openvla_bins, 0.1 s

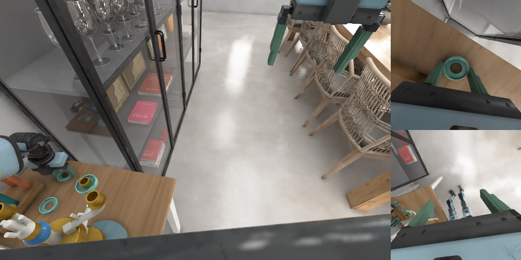R 209 -131 334, 1 66 75, 97 18 -17, 110. L -530 178 710, -1 66 75, 100 -6 7, 56. Base. Camera 668, 0 -66 -75

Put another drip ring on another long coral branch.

128 128 128 128 128 128 255 128 120 119 128 128 128 117 128 128 128
